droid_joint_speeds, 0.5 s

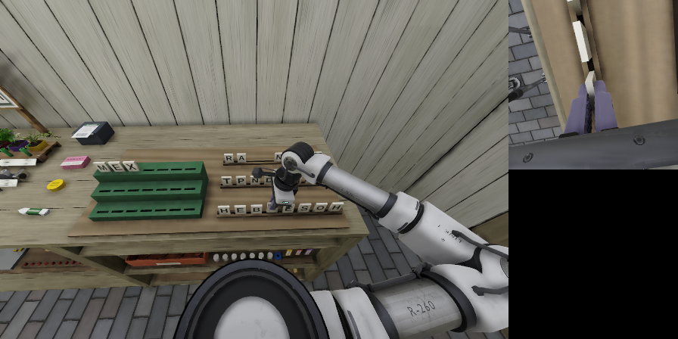R joints 88 91 -89 135 -81 82 -44, 560 -76 74, 0 20 -98, 100 1 0, 6. Torso joints 626. Base. Camera 249 -3 596, 67 -2 -74, -3 -100 0

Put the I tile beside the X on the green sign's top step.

[-0.34, 0.23, 0.37, -0.10, 0.37, 0.08, 0.31, 1.00, 0.000, 0.000, 0.000, 0.000]
